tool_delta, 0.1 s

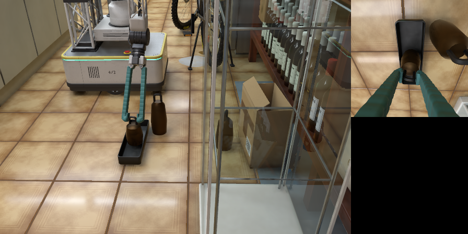R -233 849 1405, -10 84 -53, 98 0 -19, 45. Camera 1009, -1 52 86, 100 2 0

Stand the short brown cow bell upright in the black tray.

R505500507500500500491
